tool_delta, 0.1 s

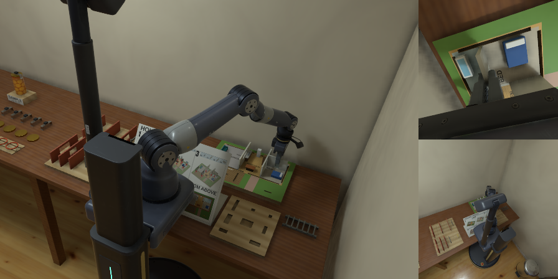R 409 1009 1297, 0 100 0, -41 0 -91, 5. Base. Camera 1062, 5 57 82, 100 -8 0

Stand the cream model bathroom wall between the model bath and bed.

R500500502499500500511 B500500500
